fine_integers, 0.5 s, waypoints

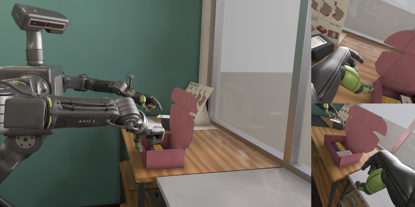R 408 -277 162, 4 42 -91, 76 58 30, 20, tips 15 22 124, 15 71 125, 6 44 75, -10 40 66, -21 39 59. L 530 226 176, 38 -71 -59, -88 -47 0, 44, tips 15 -5 125, 15 -84 126, 6 -43 74, -10 -40 66, -21 -39 59. Base. Camera 283 -1086 444, 19 97 -17, 98 -19 2
40848,-27665,16230,-12409,-26620,-6121,2038,1470,2190,12439,1529,7094,12527,618,4362,7458,-984,4039,6565,-2146,3876,5934,52971,22564,17587,20972,-12650,10704,4433,1524,-457,12474,1527,-8441,12562,594,-4340,7391,-967,-4025,6600,-2146,-3933,5921,0,0,0

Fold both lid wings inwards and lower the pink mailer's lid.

49458,-24699,17457,-16277,-20681,-9413,2031,1486,2177,12437,1464,7100,12498,641,4341,7480,-994,4074,6473,-2124,3878,5946,56087,22708,18157,20129,-12277,11493,2244,1522,-1936,12488,1535,-7014,12515,583,-4352,7381,-970,-3986,6549,-2091,-3932,5818,7,28,-3
